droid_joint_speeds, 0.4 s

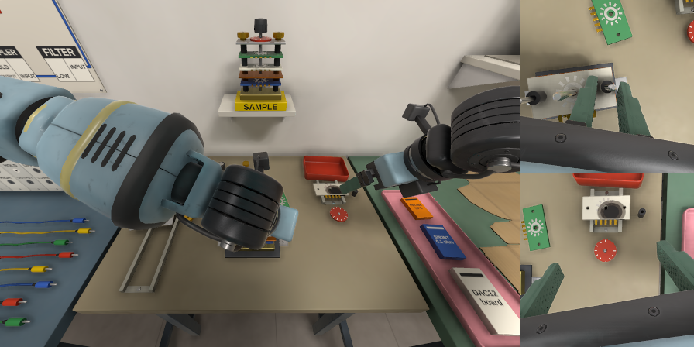R joints 147 60 -106 129 -100 71 58, 496 -236 155, 47 10 -88, 23 -97 1, 108. L joints 140 15 -104 124 -111 72 95, 438 -19 100, 47 -18 -87, -34 -94 1, 24. Torso joints 347. Base. Head 0 43. Camera 217 0 443, 73 0 -68, 0 -100 0

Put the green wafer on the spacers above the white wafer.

[-0.15, -0.79, -0.05, -0.49, 0.17, 0.32, 1.33, 0.02, 0.25, 0.33, 0.17, 0.46, 0.26, 0.11, 0.06, 0.79, 0.000, 0.000, 0.000, 0.000, 0.00, 0.00]
